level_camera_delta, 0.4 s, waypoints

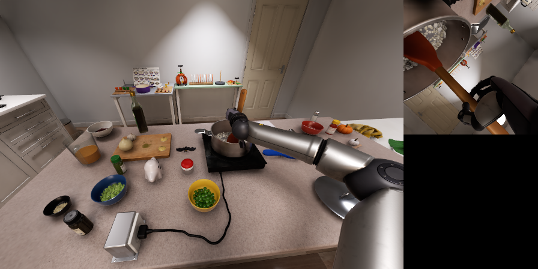R 172 285 560, 65 18 74, -75 1 66, 7, tips 16 25 91, 15 51 91, 5 38 53, -8 37 47. Base. Head -6 35. Camera 1465, 0 58 81, 100 0 0

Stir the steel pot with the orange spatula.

R540500530500500501493t502523486i505477482m500500500r500500500 B500500500
